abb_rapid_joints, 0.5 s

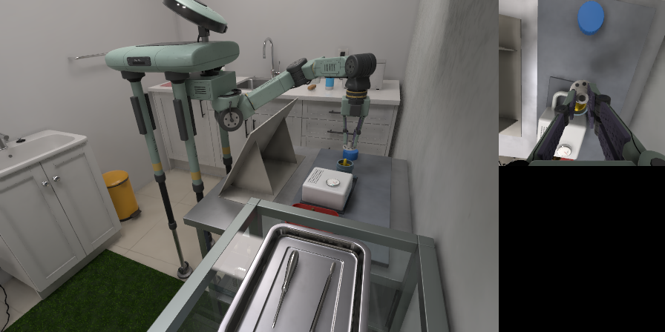R joints -43 115 82 88 65 98 -148, 743 -46 160, 0 0 -100, 99 15 0, 17. Torso joints 617. Base. Camera 816 -965 544, -41 78 -48, 90 43 -6
MoveAbsJ [-43.4,114.5,81.7,88.5,65.3,98.4,-147.6], vmax, fine, tool0;
g_MoveTo 17.4;
Set_torso [617.1];
Set_base [0.0,0.0,0.0];

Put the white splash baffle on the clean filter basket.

MoveAbsJ [-37.4,114.4,83.4,88.8,65.5,96.6,-153.2], vmax, fine, tool0;
g_MoveTo 0.0;
Set_base [0.1,0.0,0.0];
